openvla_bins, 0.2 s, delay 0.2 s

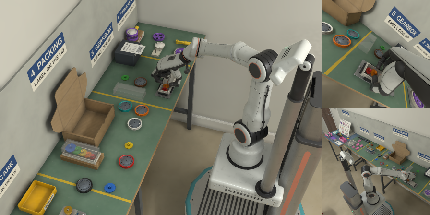R 25 -113 1992, -3 69 73, -94 -26 20, 15, tips 24 40 155, 24 93 157, 9 61 99, -15 60 85, -31 57 78. Base. Camera 1380, -1 -69 -72

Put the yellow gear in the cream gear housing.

128 121 120 128 128 128 29 128 128 128 128 127 127 128 128 129 128 127 130 128 128 129 128 128 128
